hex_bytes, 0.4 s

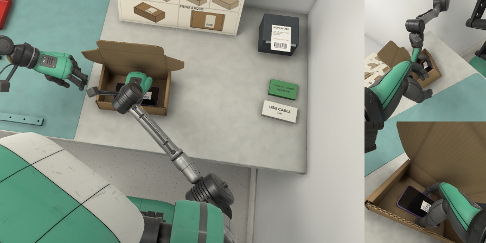R -126 1012 466, 0 100 1, 13 -1 99, 71, tips 14 4 125, 24 90 126, 6 89 125, -10 42 56, -22 41 51. L -302 927 453, 20 98 1, -97 20 11, 32, tips 15 -23 124, 24 -70 125, 6 -70 125, -10 -40 66, -22 -39 60. Base. Camera 1829, 2 94 34, 100 -3 0

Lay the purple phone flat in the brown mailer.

80080080080080080027B80B7DA8008008167FB80082B8038077EE8628007F984F800800800800800800AA3800800800800800800800800800800800800800800800800800800
